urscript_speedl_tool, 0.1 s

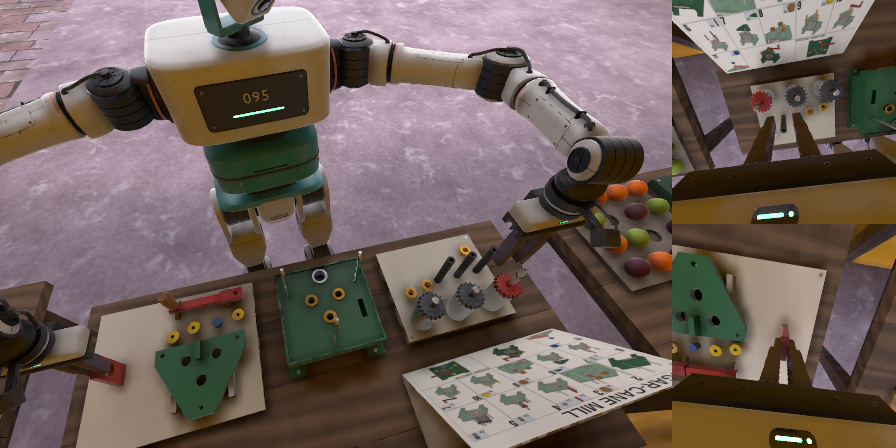R -479 683 121, 0 100 0, -97 0 -25, 11. L 361 526 303, -1 100 0, -97 -1 -25, 32. Base. Camera 760, 1 81 59, 100 -2 0

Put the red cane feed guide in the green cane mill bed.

speedl(in_tool([0.000, 0.000, 0.000, 0.00, 0.00, 0.00]), a=5) # right
rq_move(255) # right
speedl(in_tool([0.076, -0.193, 0.014, 0.00, 0.00, 0.00]), a=5) # left
rq_move(192) # left
set_base([0.000, 0.000, 0.00])
